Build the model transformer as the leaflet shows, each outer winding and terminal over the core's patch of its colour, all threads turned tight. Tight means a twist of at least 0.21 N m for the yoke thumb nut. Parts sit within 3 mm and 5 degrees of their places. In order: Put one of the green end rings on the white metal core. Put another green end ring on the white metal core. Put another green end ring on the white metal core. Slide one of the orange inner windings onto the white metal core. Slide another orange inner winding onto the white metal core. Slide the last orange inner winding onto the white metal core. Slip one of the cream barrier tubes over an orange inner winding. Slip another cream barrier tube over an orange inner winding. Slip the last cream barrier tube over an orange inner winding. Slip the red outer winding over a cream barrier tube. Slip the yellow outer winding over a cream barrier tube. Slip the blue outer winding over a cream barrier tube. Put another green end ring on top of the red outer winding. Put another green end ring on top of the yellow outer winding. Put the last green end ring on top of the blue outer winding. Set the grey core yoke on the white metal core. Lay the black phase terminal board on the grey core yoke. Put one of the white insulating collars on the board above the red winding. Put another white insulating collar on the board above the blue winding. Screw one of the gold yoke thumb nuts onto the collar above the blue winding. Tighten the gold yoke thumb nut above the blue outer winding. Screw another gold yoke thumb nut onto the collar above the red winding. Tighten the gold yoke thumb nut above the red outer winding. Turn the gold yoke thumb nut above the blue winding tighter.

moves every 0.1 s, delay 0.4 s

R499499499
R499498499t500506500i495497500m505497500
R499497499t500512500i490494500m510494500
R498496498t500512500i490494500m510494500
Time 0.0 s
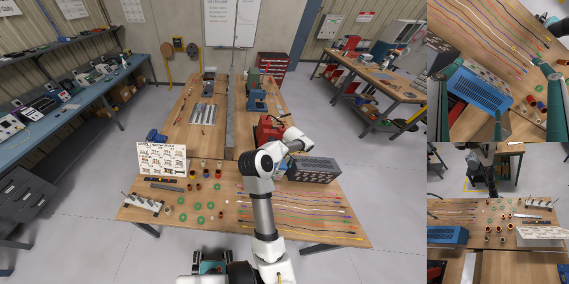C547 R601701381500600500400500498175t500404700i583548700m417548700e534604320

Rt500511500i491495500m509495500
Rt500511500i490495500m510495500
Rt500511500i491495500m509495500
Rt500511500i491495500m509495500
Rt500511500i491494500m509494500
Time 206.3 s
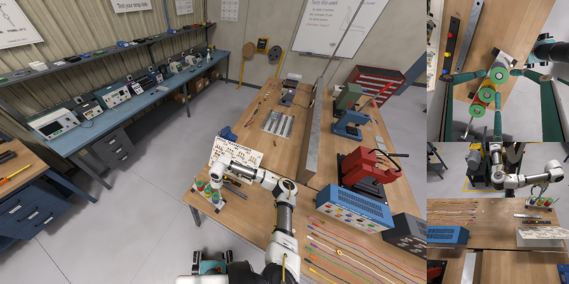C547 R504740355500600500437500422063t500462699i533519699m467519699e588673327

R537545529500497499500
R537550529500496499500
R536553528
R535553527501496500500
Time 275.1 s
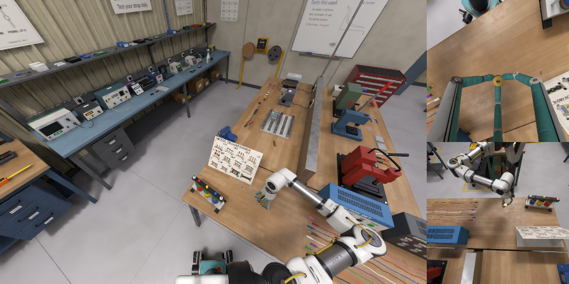C547 R573742339500600500489500599021t500483698i515509699m485509699e635664277

R426485511501475500500
R426485511501475500500e454499554
R426485511501475500500e450495552
R427486511500475501500
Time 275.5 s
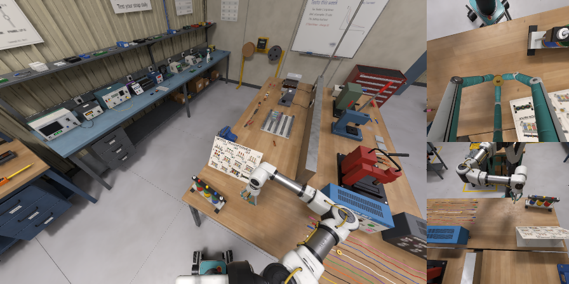C547 R553738342500600500465500594021t500483698i515509699m485509699e628665292

R434489510500477501500
R444493508500481501500
R460497505500486500500
R473499503501491500500
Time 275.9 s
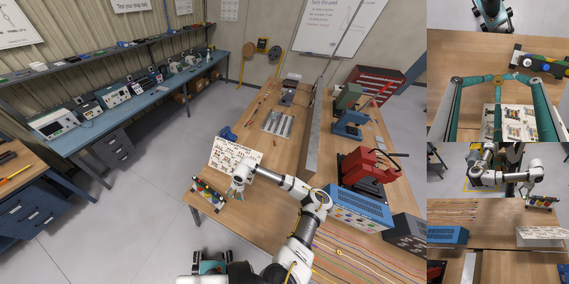C547 R531734346500600500441500581021t500483698i515509699m485509699e614665310

R486500501501495500500
hold
Rt500508498i485492494m514494495
hold
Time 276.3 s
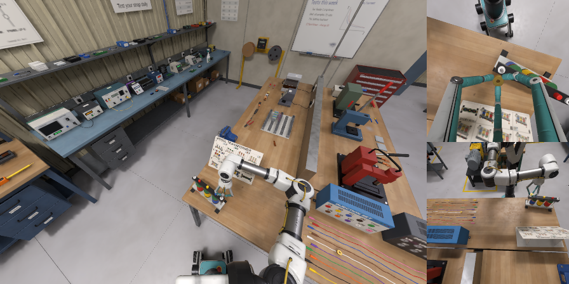C547 R514732349500600500426500567021t500483698i515509699m485509699e598664323

hold
hold
hold
hold
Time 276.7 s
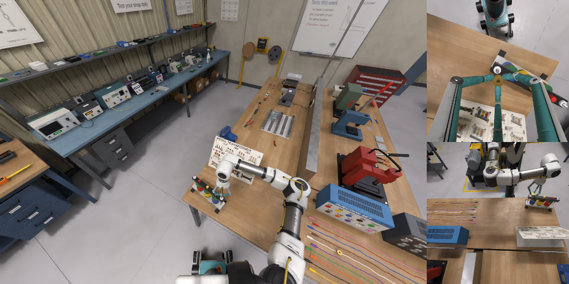C547 R513732350500600500424500565021t500483699i515508699m485509699e597664323

R500500499
hold
hold
R499499498
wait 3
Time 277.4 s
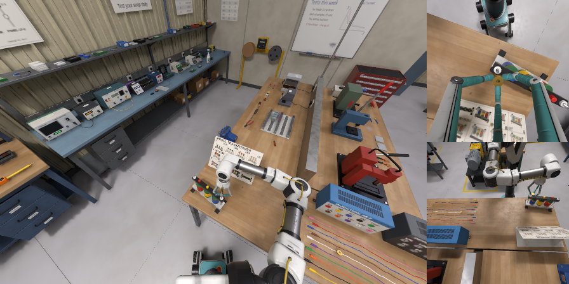C547 R513733350500600500424500565021t500483699i515508699m485509699e597664323

R498499496
R498500495
R498501493
R498501493
R498502493
R498501493
R498502493
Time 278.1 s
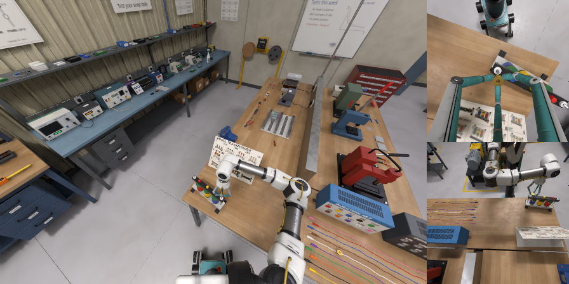C547 R513733349500600500424500565021t500483699i515508699m485509699e597664323

R498502494
R498504495
R499504497
R499504498
